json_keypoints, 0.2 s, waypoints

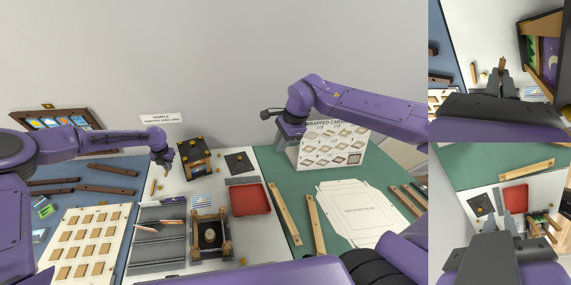R 450 -290 303, 0 0 -100, -100 3 0, 22. L 536 172 105, 0 0 -100, -20 -98 0, 10. Base. Camera 129 -9 701, 67 -8 -74, -11 -99 0
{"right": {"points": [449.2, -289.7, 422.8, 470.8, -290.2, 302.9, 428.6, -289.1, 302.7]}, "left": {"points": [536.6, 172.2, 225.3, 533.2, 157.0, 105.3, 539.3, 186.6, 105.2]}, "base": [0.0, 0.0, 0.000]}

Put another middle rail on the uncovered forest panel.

{"right": {"points": [449.6, -289.7, 422.6, 471.2, -290.2, 302.7, 429.0, -289.1, 302.6]}, "left": {"points": [536.8, 172.1, 225.0, 534.6, 161.9, 105.0, 538.7, 181.7, 104.9]}, "base": [-15.1, 0.0, 0.000]}
